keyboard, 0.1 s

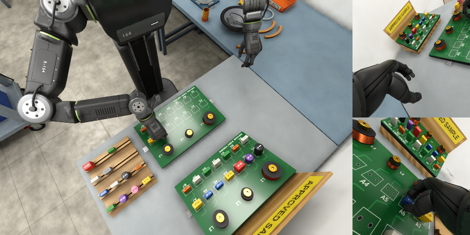R -79 686 180, 0 100 0, 61 0 -79, 7, tips 12 27 104, 22 47 105, 8 47 105, -9 36 47, -18 35 43. L 271 550 466, -1 100 0, -25 0 97, 39, tips 12 -14 105, 20 -65 106, 5 -65 105, -8 -33 56, -18 -32 50. Base. Camera 702, -2 94 35, 100 2 0

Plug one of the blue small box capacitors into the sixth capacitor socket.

R> r2 x7 thumb -1 -13 6 index 3 6 3 middle 2 6 4
